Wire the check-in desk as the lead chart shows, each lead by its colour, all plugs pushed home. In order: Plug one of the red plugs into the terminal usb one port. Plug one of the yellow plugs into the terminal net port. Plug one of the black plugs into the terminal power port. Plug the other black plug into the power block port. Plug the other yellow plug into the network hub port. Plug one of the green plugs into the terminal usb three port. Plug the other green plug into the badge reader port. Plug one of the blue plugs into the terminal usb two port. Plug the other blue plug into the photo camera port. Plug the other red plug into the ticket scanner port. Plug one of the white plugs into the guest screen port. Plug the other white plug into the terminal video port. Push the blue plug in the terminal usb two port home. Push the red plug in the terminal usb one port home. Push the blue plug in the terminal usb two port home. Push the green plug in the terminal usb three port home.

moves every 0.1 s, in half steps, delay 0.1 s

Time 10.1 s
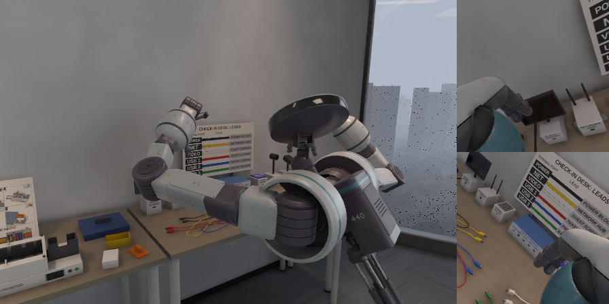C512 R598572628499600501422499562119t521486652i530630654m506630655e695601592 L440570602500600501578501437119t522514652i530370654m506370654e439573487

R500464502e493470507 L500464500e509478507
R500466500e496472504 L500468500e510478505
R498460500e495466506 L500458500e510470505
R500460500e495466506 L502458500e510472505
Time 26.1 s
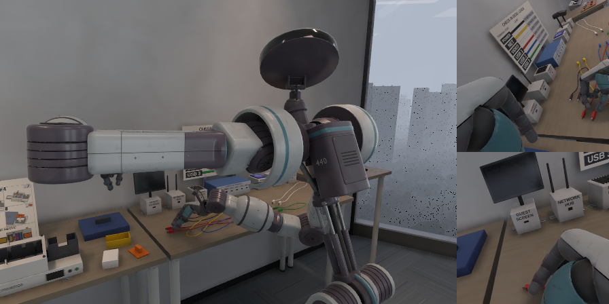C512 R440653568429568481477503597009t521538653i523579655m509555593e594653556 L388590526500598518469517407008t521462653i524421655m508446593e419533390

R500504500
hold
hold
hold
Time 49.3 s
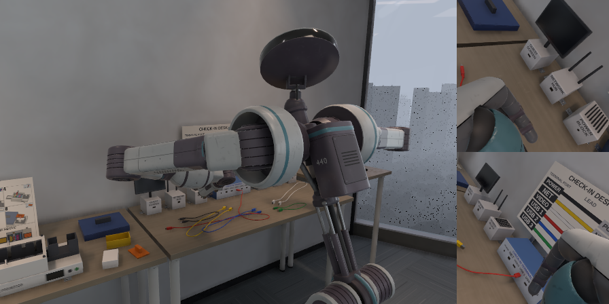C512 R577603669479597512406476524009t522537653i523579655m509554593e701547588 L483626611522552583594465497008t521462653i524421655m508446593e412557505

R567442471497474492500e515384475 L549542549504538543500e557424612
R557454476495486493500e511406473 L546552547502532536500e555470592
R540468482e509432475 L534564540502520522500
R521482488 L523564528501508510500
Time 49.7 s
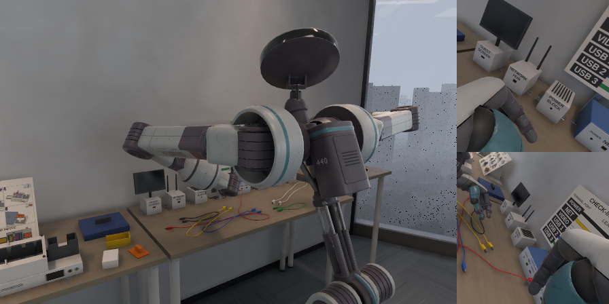C512 R589593664482598509402482508009t522537653i523579655m509554593e704528583 L492635620527556578596492473008t521462653i524421655m508446593e421548522

R508490497 L512546517
L505528509
hold
L500502500
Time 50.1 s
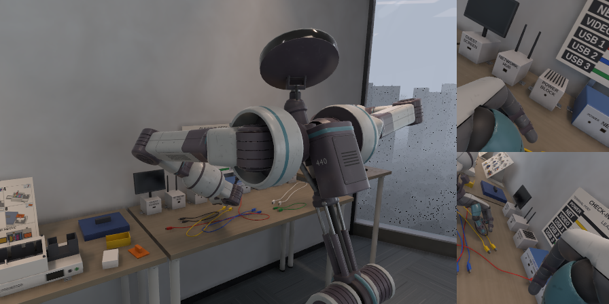C512 R592591662483598507402482507009t522537653i523579655m509554593e704523581 L495645624527557577595496469008t521462653i524421655m508446593e426555528

hold
hold
L499504510
L498508524
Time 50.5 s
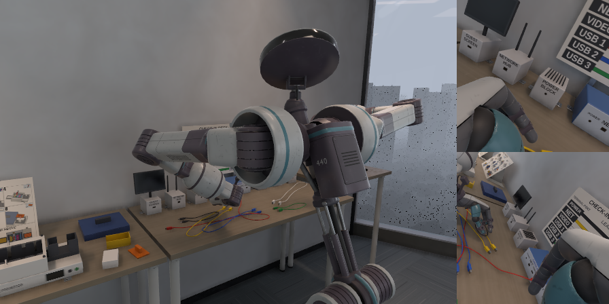C512 R592591662483598507402482508009t522537653i523579655m509554593e704523581 L495646625527557577595496469008t521462653i524421655m508446593e426555528

L496516542
R500500500 L497524552498502500500
L499530546
L501532530
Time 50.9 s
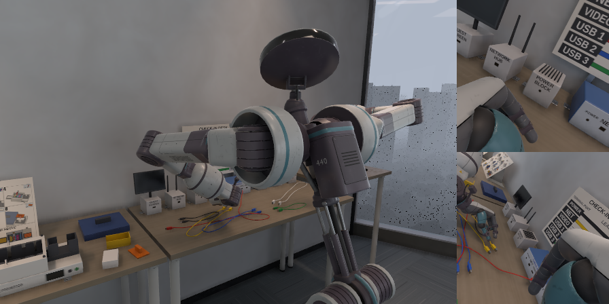C512 R592591662483598507402482508009t522537653i523579655m509554593e704523581 L495650634528558577595496468008t521462653i524421655m508446593e429556531

L501526514
L501516506
L500508502
hold
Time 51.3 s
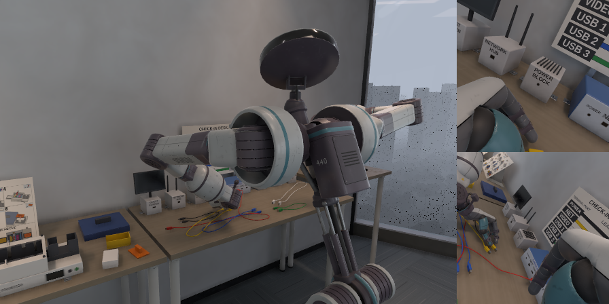C512 R592591662483598507402482508009t522537653i523579655m509554593e704523581 L495655637528558577595496468008t521462653i524421655m508446593e432560533

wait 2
L500502500
L500504502
L500506502
L500508502
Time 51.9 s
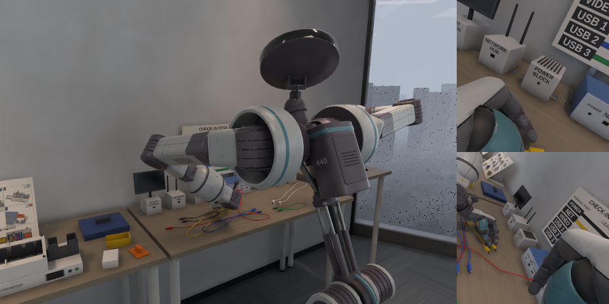C512 R592591662483598507402482508009t522537653i523579655m509554593e704523581 L495655637528558577595496468008t521462653i524421655m508446593e432561533

L500508500
L500506500
L500506500
L500506500
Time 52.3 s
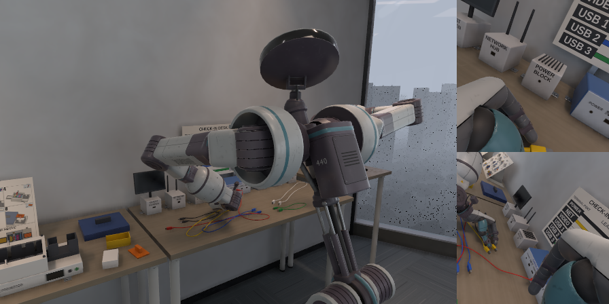C512 R592591662483598507402482508009t522537653i523579655m509554593e704523581 L495657637528558577595496468008t521462653i524421655m508446593e433562534

L500506500
L500506500
L500508500
L500508500t500501500
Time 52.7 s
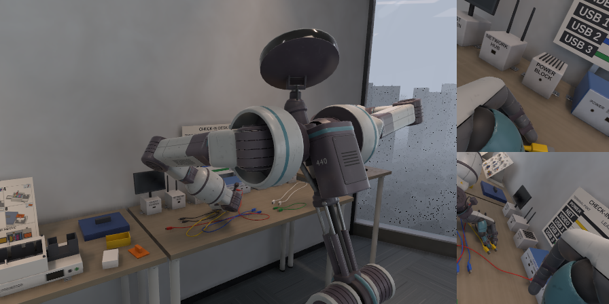C512 R592591662483598507402482508009t522537653i523579655m509554593e704523581 L495658637528558577595496468008t522462653i524421655m508446593e433563534

L500500500
hold
hold
Lt499500500
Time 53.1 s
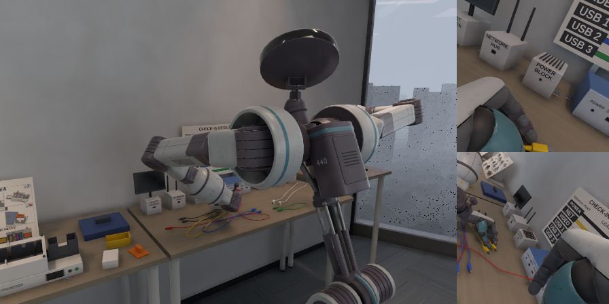C512 R592591662483598507402482508009t522537653i523579655m509554593e704523581 L495658637528558577595496468009t522463653i524421655m508446593e433563534

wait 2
L500502502t499497500i500503500
L500506502t499495500i500505500
L502508500
L502508500t499494500i500505500
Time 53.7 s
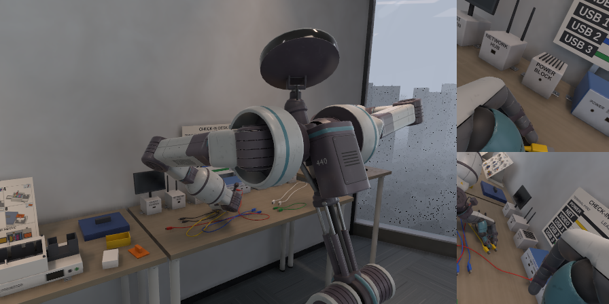C512 R592590662483598507402482508009t522537653i523579655m509554593e704523581 L495658638528557577595496468004t523460654i524425655m508446593e433563534

L500508500t499494500i501506500
Lt499494500i501506500
Lt498498499i500503499
Lt498492497i500507497m500500499
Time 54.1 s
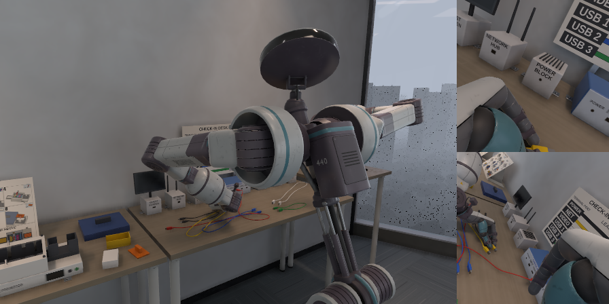C512 R592591662483598507402482508009t522537653i523579655m509554593e704523581 L495658637528557577595496468000t524458654i524428656m508446593e433563534

Lt499486495i502513495m500501496
L502508500t500481493i503516494
Lm500500496
Lt499483494i502516494m500500496
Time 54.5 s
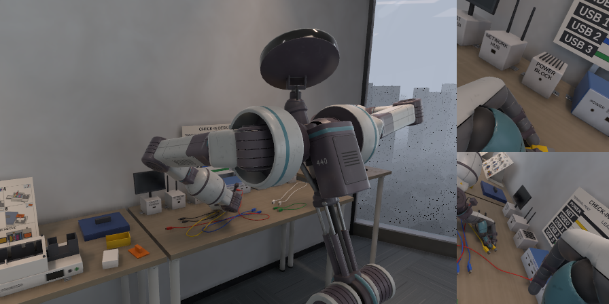C512 R592591662483598507402482508009t522537653i523579655m509554593e704523581 L495659638528557577595496468000t524456653i525429655m508446589e433563534

L500506500t499481494i503519493m500500496
L500500500t500476491i504524490m500500496
L500492500t500475491m500500496
L500474500500500498500i504525489m500500496
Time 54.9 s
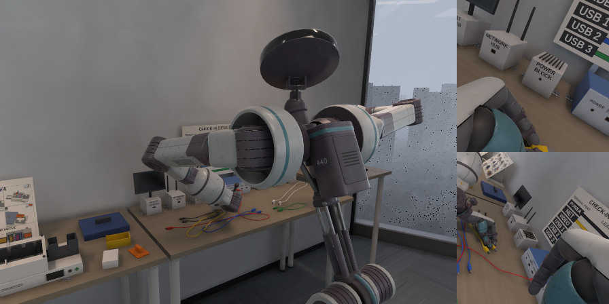C512 R592591662483598507402482508009t522537653i523579655m509554593e704523581 L495658638528558577595496468000t523455653i525429655m509446584e433563534

L500460500500498496500t501481494i502519493m500500496
L500454502499494488500t501488496i501512496m500500497
L502456502498488478500t502489497m500499498
L503456508499482466500t502487496i502513496m500498498e487484489
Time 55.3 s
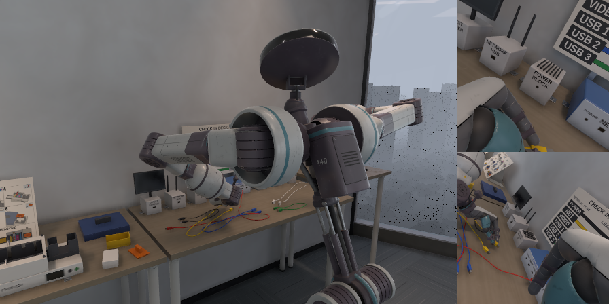C512 R592591662482598507402482508009t522537653i523579655m509554593e704523581 L495650638529556578595489472000t522455653i524429655m509446580e431559532

L509456513500480460500t502485495i503516495e496470500
L514460518499476454500t502482494i503518494e498478502
L520466522497474451500t503479493i504520492
L521478526497474449500t503477491i504523490
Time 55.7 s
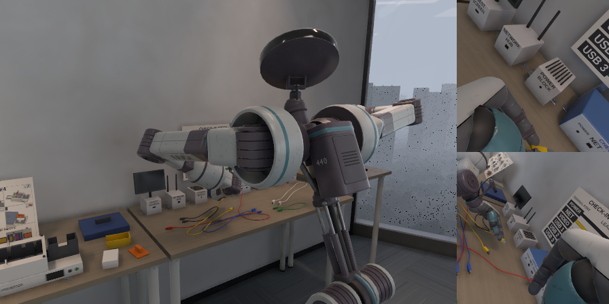C512 R592591662483598507402482508009t522537653i523579655m509554593e704523581 L498640642532545583589455490000t522456653i525429655m509444578e429555531

L523480530499474450500t503474490i504525489
L527490529499474448500
L527494531499474448500t503475490
L527500533499474450500t504475490
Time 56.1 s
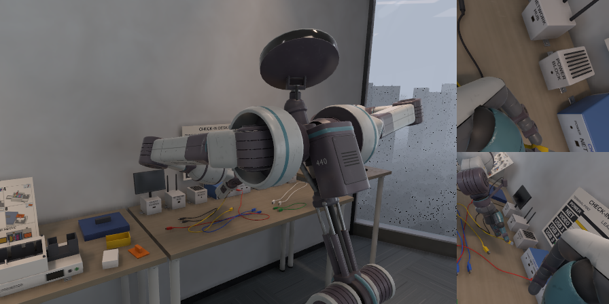C512 R592591662483598507402482508009t522537653i523579655m509554593e704523581 L503636649530533590565424506000t521455653i529430655m509444578e430563530

L529504533499474450500t503475490
L529506533499474448500
L526508537499474448500
L524514539499474450500e527574495
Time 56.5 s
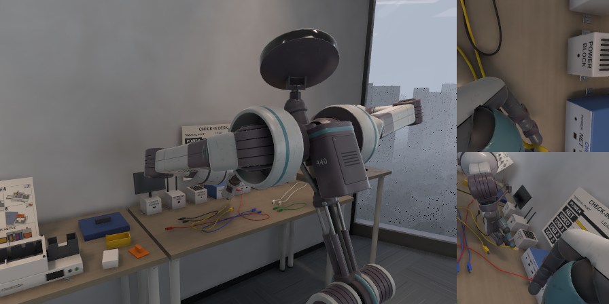C512 R592591662483598507402482508009t522537653i523579655m509554593e704523581 L508637656523524594534407515000t520454653i530430655m509444578e433571531

L522520540501474452500
L514530538500476456500
L506532537500480460500
L499536530501486470500
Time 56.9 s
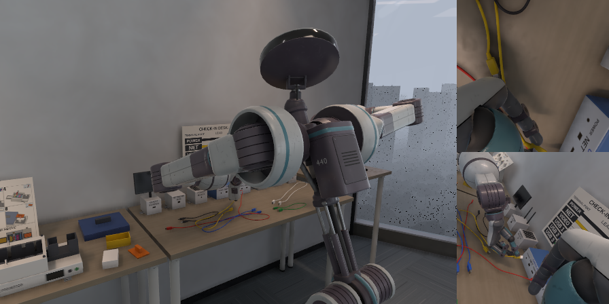C512 R592591662483598507402482508009t522537653i523579655m509554593e704523581 L512641664512518598496402519000t518453652i530430655m509444578e439586531

L491536525502490482500
L490530517501496492500
L493520511
L498510504t507479493i499522491
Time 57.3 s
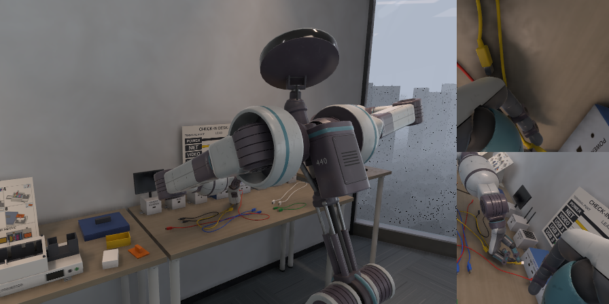C512 R592591662483598507402482508009t522537653i523579655m509554593e704523581 L510648670508516598483403518000t517453652i530430655m509444578e443593530

L500504500500500500500t506486496i497515494
Lt505490498i496511496
hold
Li501512496
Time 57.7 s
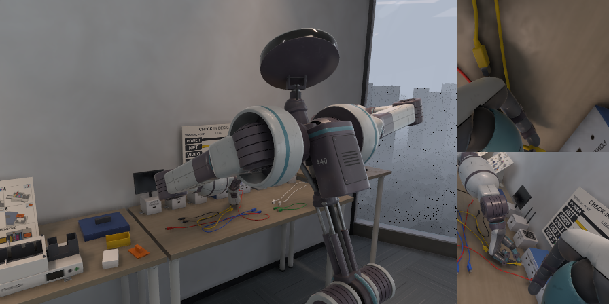C512 R592591662483598507402482508009t522537653i523579655m509554593e704523581 L510649670508516598483403517000t517456653i525430655m509444578e443593530

Lt504487496
L498500502500500498500
L493500505499496490500
L487500511496492480500
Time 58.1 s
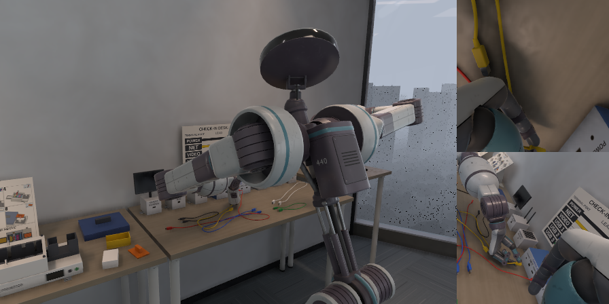C512 R592591662483598507402482508009t522537653i523579655m509554593e704523581 L510649670508516598481403517000t519456653i525429655m509444578e443593530

L478500516494490475500
L472502519496492476500
L472502517498496484500
L479502512
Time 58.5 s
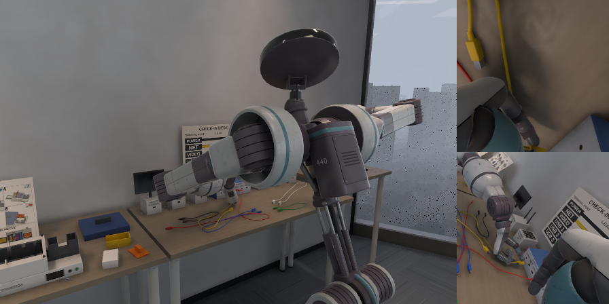C512 R592591662483598507402482508009t522537653i523579655m509554593e704523581 L505649674505518598464409518000t519456653i525429655m509444578e443594529

L489500507500500500500
hold
L500500500
hold
hold
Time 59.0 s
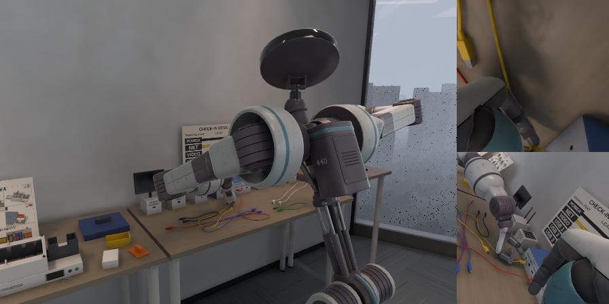C512 R592591662483598507402482508009t522537653i523579655m509554593e704523581 L502649675505518598463409519000t519456653i525429655m509444578e442593530

hold
L498500502
L497500506
L495502508
L497502508
L495500508
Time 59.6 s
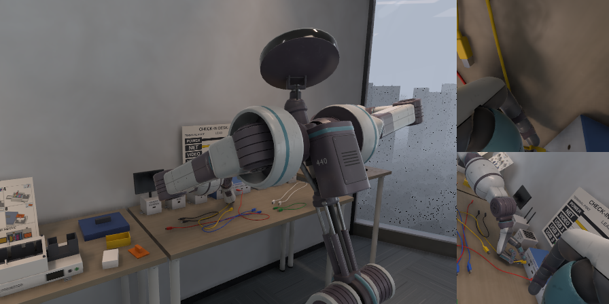C512 R592591662483598507402482508009t522537653i523579655m509554593e704523581 L502650676504518598463409519000t519456653i525429655m509444578e443593530

L495500508
L497502506
L502502504
L502502504
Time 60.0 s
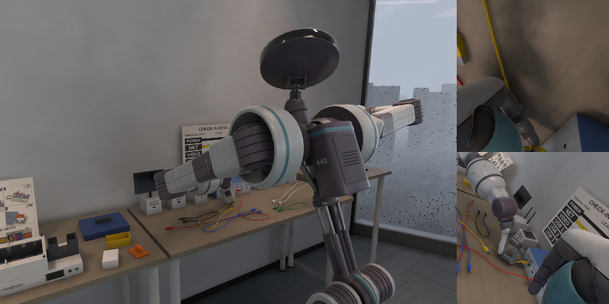C512 R592591662483598507402482508009t522537653i523579655m509554593e704523581 L501650677505518598463409519000t519456653i525429655m509444578e443593531

L502502504
L502502502
L502502502
L502502504
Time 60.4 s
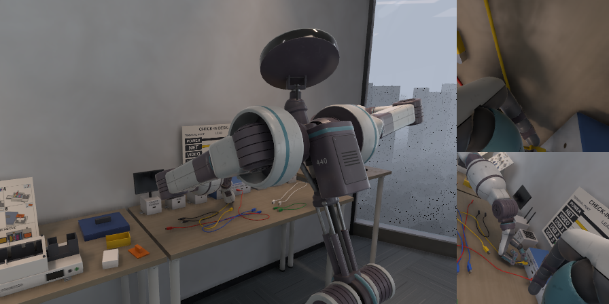C512 R592591662483598507402482508009t522537653i523579655m509554593e704523581 L502650678505518598463409519000t519456653i525429655m509444578e444593532

L502502504
L502502504
L502502504
L502502504
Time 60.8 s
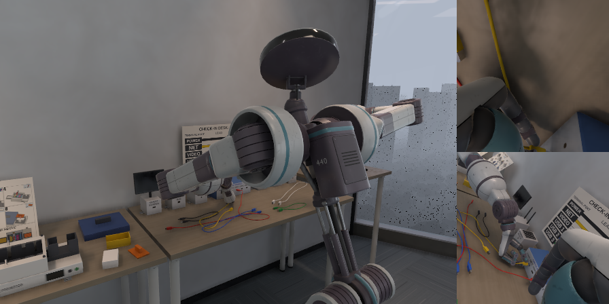C512 R592591662483598507402482508009t522537653i523579655m509554593e704523581 L502651679504518598463409519000t519456653i525429655m509444578e445593533

L502502504
hold
hold
L500500504
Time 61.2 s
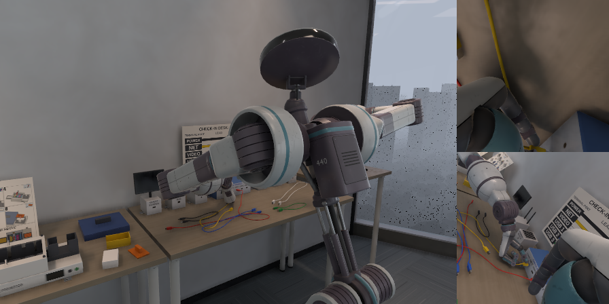C512 R592591662483598507402482508009t522537653i523579655m509554593e704523581 L502651679504518598463409519000t519455653i525429655m509444578e446593533

hold
L500500500t504486496i502514495
Lt504485496i502515495
hold
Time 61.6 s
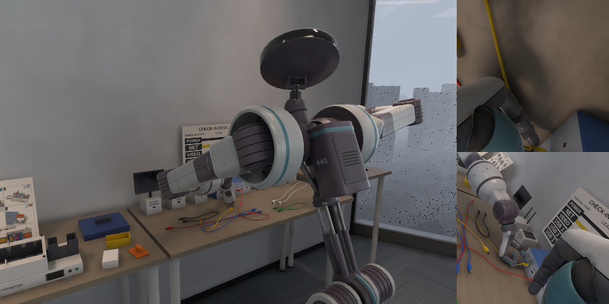C512 R592591662483598507402482508009t522537653i523579655m509554593e704523581 L502651679504518598463409519000t519455653i525429655m509444578e446593533

hold
hold
hold
L502502502t504488496i502512496
L502502502502500498500t504489497
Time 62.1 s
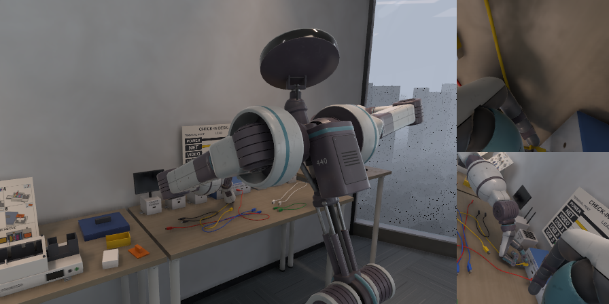C512 R592591662483598507402482508009t522537653i523579655m509554593e704523581 L502651679504518598463409519000t519455653i524429655m509444578e446593533

L502504504t504488497
Lt504487497i502513496
L502502504t504485496i502515495
Lt504484495i502516494
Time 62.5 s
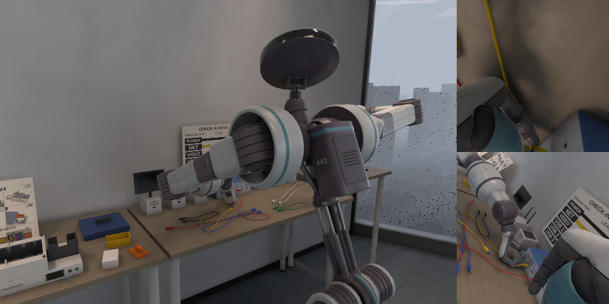C512 R592591662483598507402482508009t522537653i523579655m509554593e704523581 L502651680504517598462409517000t519455653i525429655m509444578e446594533

Lt504483494i502518493
Lt505481494i503519493
L500500502
hold
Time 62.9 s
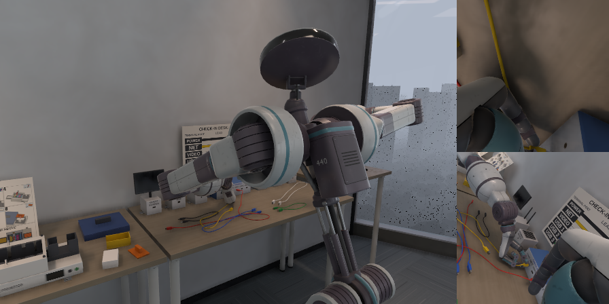C512 R592591662483598507402482508009t522537653i523579655m509554593e704523581 L502651680504517598462409517000t518455653i524429655m509444578e446594533

Lt505482494
L500502504500500498500t505480493i503520492
L498502504503500494500t505478492i503522491
L496504504505500492500
